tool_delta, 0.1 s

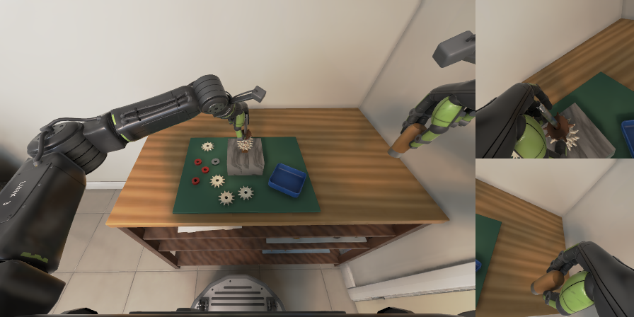R 357 239 270, -1 100 0, 40 0 91, 20, tips 14 28 124, 24 65 126, 6 61 124, -10 43 56, -22 42 51. L 27 379 453, 27 96 -3, -19 3 -98, 34, tips 15 -13 111, 16 -80 112, 6 -44 74, -10 -40 66, -21 -39 59. Base. Head 0 49. Camera 1349, 0 75 66, 100 0 0

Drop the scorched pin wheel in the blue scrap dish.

R500500500500500500485t504522493i498484495m500494497r500500500l500500500 L496500514500500502499t500500500i500500500m500500500r500500500l500500499 B500500500 E500500
